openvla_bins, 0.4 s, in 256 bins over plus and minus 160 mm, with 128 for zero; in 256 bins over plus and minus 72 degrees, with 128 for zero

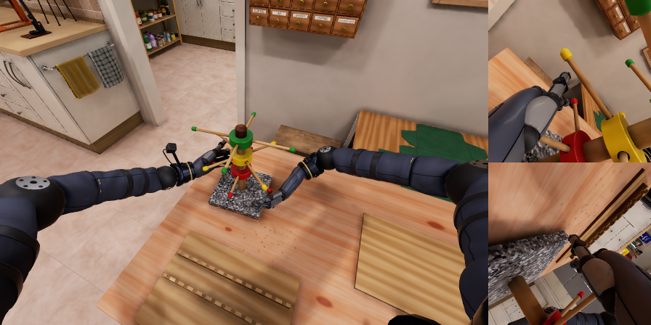R 49 70 670, -96 -10 27, -17 96 -24, 0, tips 56 104 75, 21 106 124, 4 107 126, -13 107 121, -32 103 103. L -31 -2 698, 99 13 -7, -13 60 -79, 0, tips 56 -104 75, 21 -105 125, 4 -106 126, -12 -107 122, -32 -102 104. Base. Head -10 47. Camera 640, 0 -68 -73

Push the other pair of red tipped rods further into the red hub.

128 128 128 128 128 128 0 128 128 128 128 128 128 128 128 128 128 128 128 128 128 128 128 127 129 128 133 135 0 128 128 128 128 128 128 128 128 128 128 128 128 128 128 128 128 128 128 128 128
